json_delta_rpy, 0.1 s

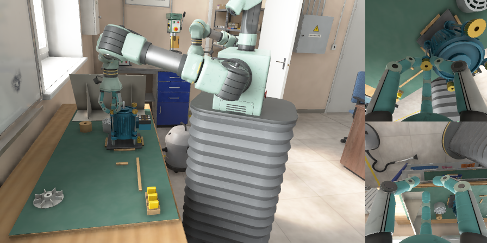R 329 -413 315, 0 1 -100, 5 100 1, 31, tips 0 -23 147, 20 12 146, -20 12 147. L 558 83 197, 0 0 -100, 29 -96 0, 18, tips 0 17 147, 13 -10 146, -17 -7 146. Base. Camera -54 1015 576, 27 -89 -36, -95 -31 6

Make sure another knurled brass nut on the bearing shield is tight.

{"left": {"position": {"x": -0.5, "y": -0.2, "z": -0.1}, "rotation": {"roll": 0.0, "pitch": 0.0, "yaw": -4.1}, "grip": 0.02, "thumb": {"thumb_x": 0.0, "thumb_y": -2.2, "thumb_z": -1.3}, "index": {"index_x": -1.5, "index_y": 1.8, "index_z": -1.4}, "middle": {"middle_x": 2.6, "middle_y": 0.8, "middle_z": -2.1}}}
